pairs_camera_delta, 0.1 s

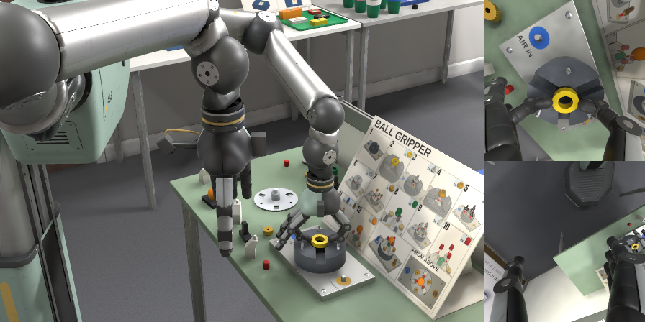R -19 80 935, 4 89 46, 5 -46 88, 126, tips 0 -75 145, 23 74 147, 0 74 147, -23 74 147. L 176 185 1439, 4 89 46, 100 0 -9, 35, tips 0 29 129, 23 -91 138, 0 -24 130, -23 -90 138. Base. Camera 897, -4 -89 -46

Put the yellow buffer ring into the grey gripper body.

R: position x=+0 y=+0 z=+0 index index_x=+0 index_y=+0 index_z=+0 | L: position x=+0 y=+1 z=+1 grip=-15 thumb thumb_x=+0 thumb_y=-2 thumb_z=-1 index index_x=+0 index_y=+0 index_z=+0 middle middle_x=+0 middle_y=+3 middle_z=-1 ring ring_x=+0 ring_y=+0 ring_z=+0 | base forward=+0 left=+0 turn_left=+0.0
